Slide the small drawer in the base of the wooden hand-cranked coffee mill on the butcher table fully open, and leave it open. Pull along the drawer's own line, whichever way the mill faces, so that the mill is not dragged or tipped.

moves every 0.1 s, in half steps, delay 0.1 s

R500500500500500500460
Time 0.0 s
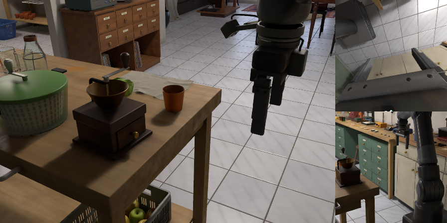C528 R546565374500600500550500587110e467489313

R485508513503500504460
R465520532506502510460
R440534551512504517500
R422546567516504523500
R412550578518504526463
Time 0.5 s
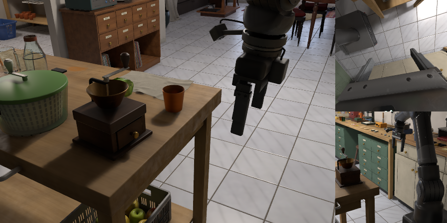C528 R535572384489599508552499586094e467489315

R411552580518504528500
R410552577518504528500
R408552578518504526500
R408550576518504526500
R409550574516504527500
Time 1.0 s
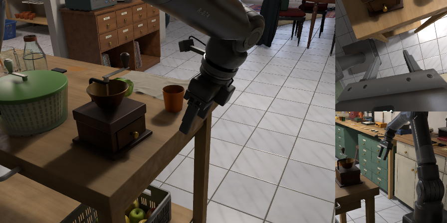C528 R510586404466591524555499583066e470492320

R420544566515504525500
R435536553514502522500
R458522533508502515500e519514507
R477512516
R492504507502500501500
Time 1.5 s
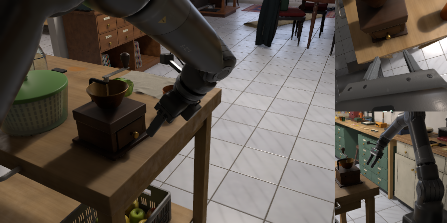C528 R495594416453582532557501582066e474496325

hold
hold
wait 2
R485512508500500500467
R469526519
R458534527
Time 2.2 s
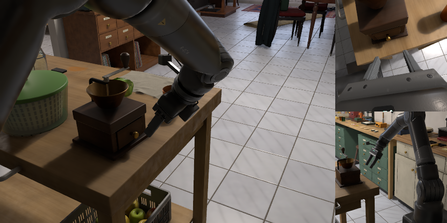C528 R493596418453582532557500582066e474497326

R456536528
R455540530
R458538529
R467530522
R477518516500500500466
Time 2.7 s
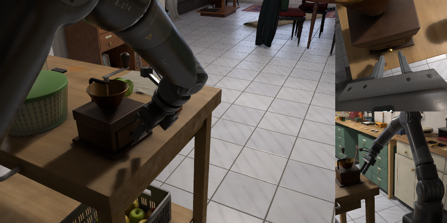C528 R482606425453582532557500582033e473501332

R487510509
R494506504
hold
hold
hold
R507502494
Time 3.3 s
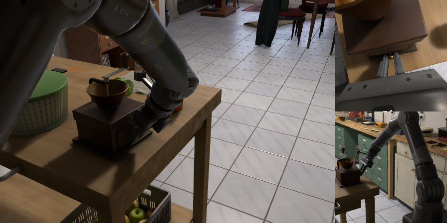C528 R480608427453582532557500582017e473501333

R517502488
R529502481
R535502477
R535502477
R532502480
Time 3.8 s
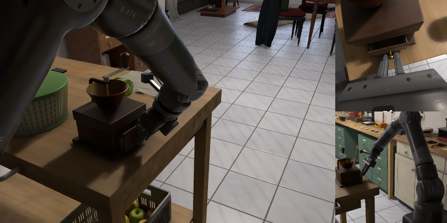C528 R486608423452582532556500583017e475501331

R525502485
R518502491
R512502494
hold
hold
R508502497501502498514
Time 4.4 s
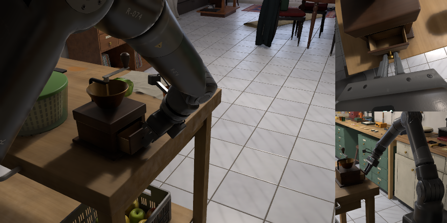C528 R488608421452582532556500583017e476501330

hold
hold
hold
hold
hold
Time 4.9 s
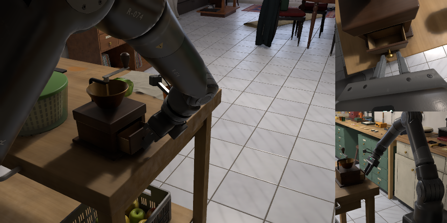C528 R489609420453582533557500582031e476501330

R507490494500500500535
R518470486
R530450479
R539438474
R539440474
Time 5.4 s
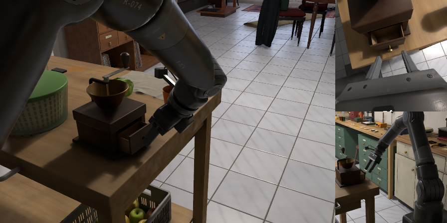C528 R495599416453582533557500582066e475498326

R533448478
R521464483
R513480491
R506492496
hold
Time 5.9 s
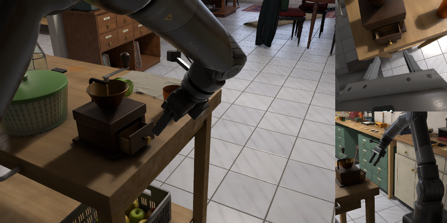C528 R500591413453582533557500582066e474495322

hold
hold
hold
hold
hold
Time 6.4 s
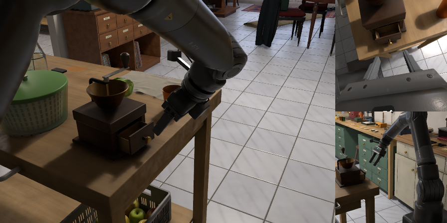C528 R500591413453582533557500582066e474495322

hold
hold
hold
hold
hold
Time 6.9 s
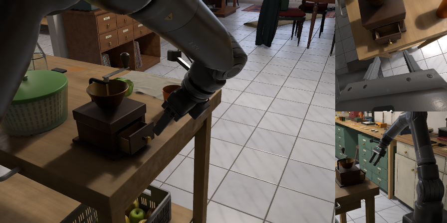C528 R500591413453582533557500582066e474495322

done
